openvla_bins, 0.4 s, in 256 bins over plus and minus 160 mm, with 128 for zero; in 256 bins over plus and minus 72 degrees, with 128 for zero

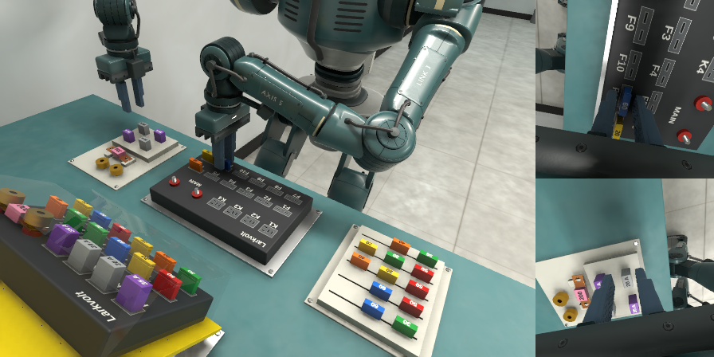R -323 -179 807, -7 78 62, 54 -49 68, 28. L -90 -39 699, -7 79 61, -54 49 -69, 22. Base. Camera 1265, 7 -79 -61

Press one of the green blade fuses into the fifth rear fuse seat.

128 128 128 128 128 128 64 141 121 104 128 128 128 51 128 128 128
